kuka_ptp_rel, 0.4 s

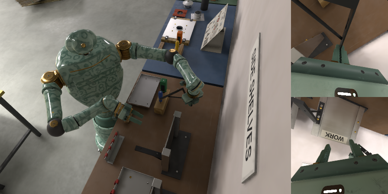R joints 94 18 -96 117 40 -71 68, 499 99 280, 69 58 -43, -72 51 -46, 60. L joints 97 48 -80 65 133 -135 61, 557 415 257, -12 8 -99, 11 99 7, 3. Torso joints 321. Base. Camera 1061 -112 1273, -55 25 -80, 51 86 -7

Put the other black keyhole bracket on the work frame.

R: PTP_REL {A1 1.90, A2 -8.31, A3 -3.39, A4 0.03, A5 -6.67, A6 -4.33, A7 -3.97}
L: PTP_REL {A1 1.19, A2 -1.79, A3 -1.02, A4 -1.81, A5 1.72, A6 -1.51, A7 1.55}
L: GRIP(0.0)
